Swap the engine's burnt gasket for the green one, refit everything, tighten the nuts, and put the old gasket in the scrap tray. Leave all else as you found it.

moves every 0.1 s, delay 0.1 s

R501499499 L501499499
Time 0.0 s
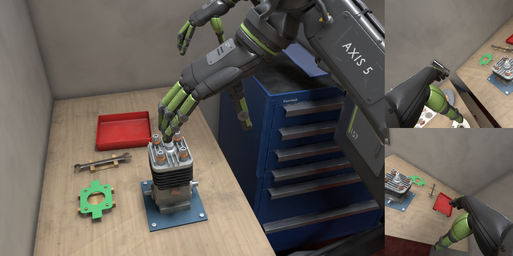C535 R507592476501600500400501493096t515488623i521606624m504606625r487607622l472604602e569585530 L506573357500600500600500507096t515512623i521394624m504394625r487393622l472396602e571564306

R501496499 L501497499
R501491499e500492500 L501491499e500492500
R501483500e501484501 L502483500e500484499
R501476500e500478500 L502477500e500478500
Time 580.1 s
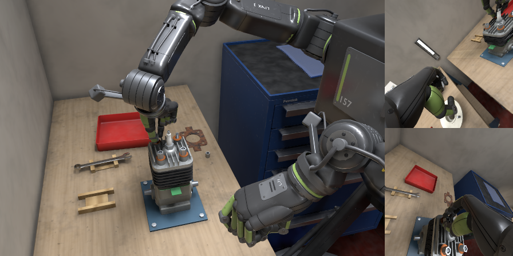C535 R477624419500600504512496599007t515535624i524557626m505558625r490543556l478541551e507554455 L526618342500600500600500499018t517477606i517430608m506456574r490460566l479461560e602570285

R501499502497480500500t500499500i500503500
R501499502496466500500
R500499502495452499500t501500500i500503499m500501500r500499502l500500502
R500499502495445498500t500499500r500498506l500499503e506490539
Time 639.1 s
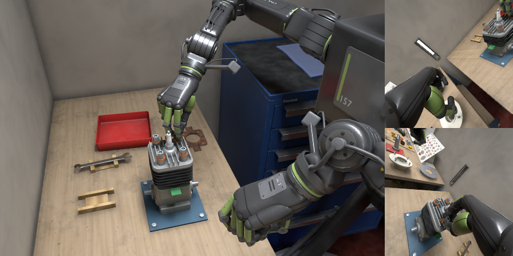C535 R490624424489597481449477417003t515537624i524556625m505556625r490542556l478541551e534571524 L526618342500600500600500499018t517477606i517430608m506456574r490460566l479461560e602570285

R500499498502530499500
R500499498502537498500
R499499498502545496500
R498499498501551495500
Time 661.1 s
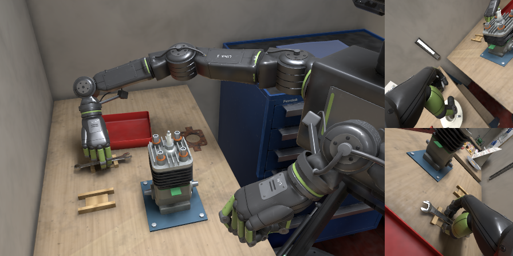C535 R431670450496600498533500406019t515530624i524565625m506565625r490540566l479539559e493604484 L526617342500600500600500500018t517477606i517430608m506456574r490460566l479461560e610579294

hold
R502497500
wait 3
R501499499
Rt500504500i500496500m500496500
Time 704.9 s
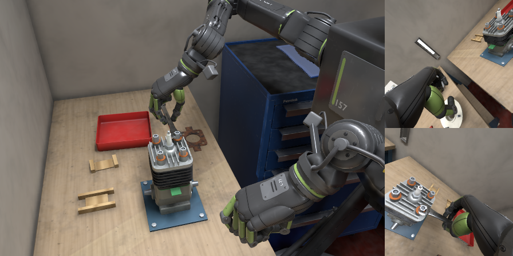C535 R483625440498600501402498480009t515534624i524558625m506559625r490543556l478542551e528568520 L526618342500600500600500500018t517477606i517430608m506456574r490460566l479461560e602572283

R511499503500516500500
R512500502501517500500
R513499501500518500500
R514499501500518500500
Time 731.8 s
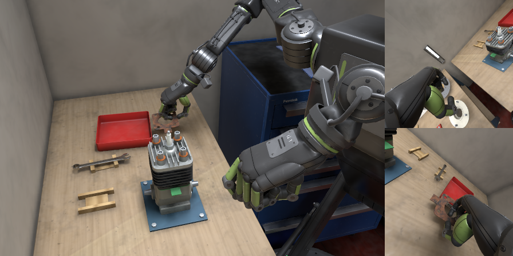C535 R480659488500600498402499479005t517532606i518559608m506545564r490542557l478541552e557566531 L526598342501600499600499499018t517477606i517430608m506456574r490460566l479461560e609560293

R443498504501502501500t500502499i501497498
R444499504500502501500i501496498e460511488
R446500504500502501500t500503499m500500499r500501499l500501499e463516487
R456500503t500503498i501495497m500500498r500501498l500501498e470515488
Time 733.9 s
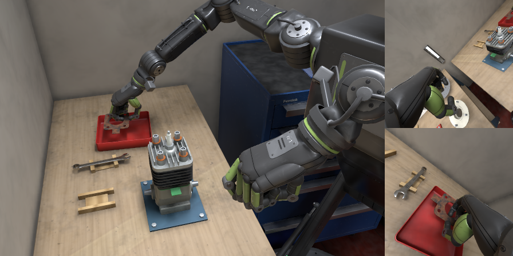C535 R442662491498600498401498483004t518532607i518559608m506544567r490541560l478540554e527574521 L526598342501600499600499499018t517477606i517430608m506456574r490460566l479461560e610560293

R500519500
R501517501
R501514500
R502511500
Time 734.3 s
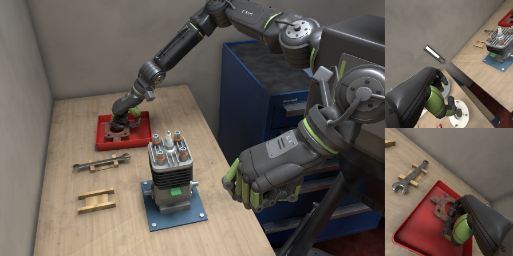C535 R441671491499600498401498483004t518532607i519559608m506544567r490541560l479540554e523577519 L526598342501600499600499499018t517477606i517430608m506456574r490460566l479461560e610561293

R502508499
R501505500
R501503500
R501502499
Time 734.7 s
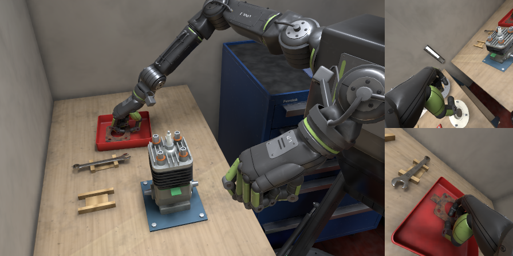C535 R441675491499600498401498483004t518532607i519559608m506544567r490541560l479540554e521578518 L526598342501600499600499499018t517477606i517430608m506456574r490460566l479461560e610560293

hold
hold
R502499500500501500500i500498499
Rt500500499i500499500
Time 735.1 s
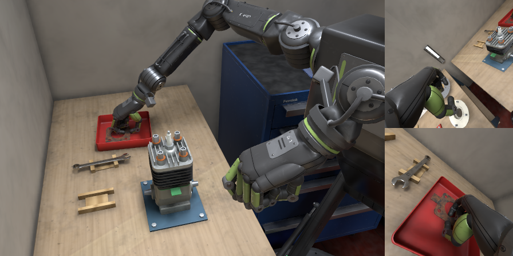C535 R441676491499600498401498483004t518532607i519559608m506544567r490541560l479540554e521579518 L526598342501600499600499499018t517477606i517430608m506456574r490460566l479461560e610560293

R501498500t500499500i500501500
Rt500496500i500503500
Rt500494500i500506500
Rt499493500i499509500m500500503r500500502l500500502
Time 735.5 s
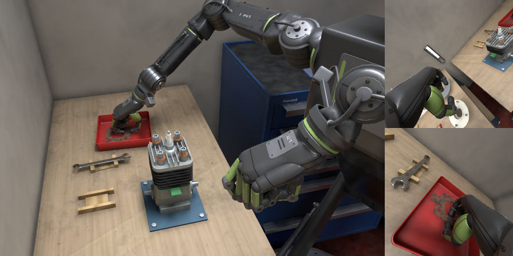C535 R441675491499600498401499484008t518530607i519561608m506544567r490541560l479540554e521579518 L526598342501600499600499499018t517477606i517430608m506456574r490460566l479461560e610560293

R502496500m500500505r500498503
R502493500500499500500t499498500m500500505r500498503
R501490499i499502500m500500504r500499503l500500502
R502487499
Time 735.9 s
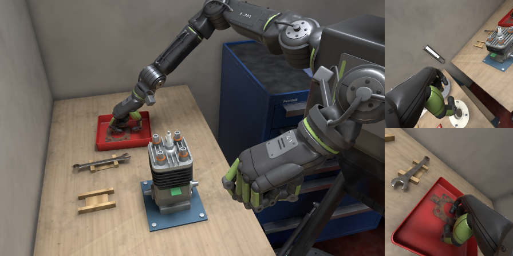C535 R441674491499600498401499483017t517524606i518569608m506543572r490540563l478540556e521578518 L526598342501600499600499499018t517477606i517430608m506456574r490460566l479461560e610560293

R503481500r500500502l500500502
R504477501m500500501r500500502
R507469500
R509462501l500499501
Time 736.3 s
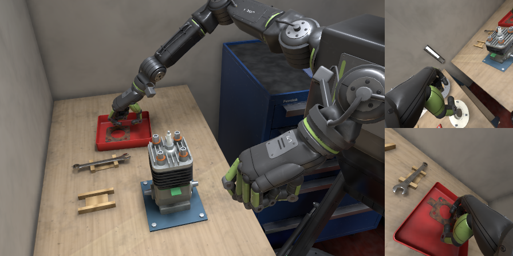C535 R442666491499600498401499483017t517524606i517570608m506543574r490540565l478540558e525575520 L526598342501600499600499499018t517477606i517430608m506456574r490460566l479461560e610560293

R510458502e523488511
R511457502
R511457502l501500500
R511457502
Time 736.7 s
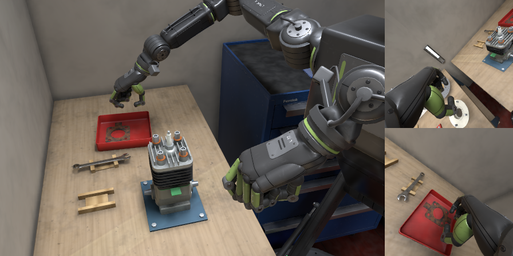C535 R446647493498600498401498483017t517524606i517570608m506543574r490540566l478539559e534569525 L526598342501600499600499499018t517477606i517430608m506456574r490460566l479461560e610561293

R510458502
R510459502
R508467501
R506477501
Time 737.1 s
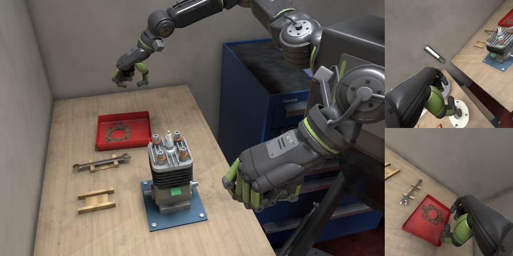C535 R450629494498600498401498483017t517524606i517570608m506543574r490540566l479539559e543564527 L526598342501600499600499499018t517477606i517430608m506456574r490460566l479461560e610561293

R504488500
hold
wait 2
R501498500
hold
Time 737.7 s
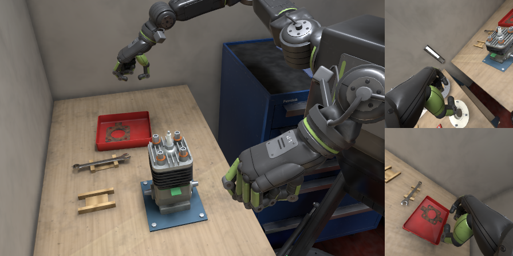C535 R451625494499600498402498483017t517524606i517570608m506543574r490540566l479539559e545563528 L526598342501600499600499499018t517477606i517430608m506456574r490460566l479461560e610561293

hold
hold
hold
hold
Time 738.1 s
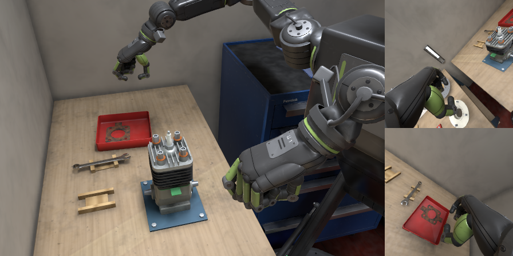C535 R451625494499600498401498483017t517524606i517570608m506543574r490540566l479539559e545563528 L526598342501600499600499499018t517477606i517430608m506456574r490460566l479461560e610561293

hold
hold
hold
hold
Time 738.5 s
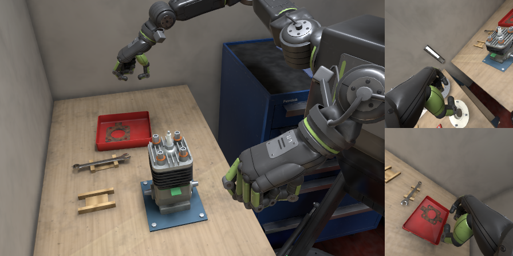C535 R451625494499600498401498483017t517524606i517570608m506543574r490540566l479539559e545563528 L526598342501600499600499499018t517477606i517430608m506456574r490460566l479461560e610561293

done
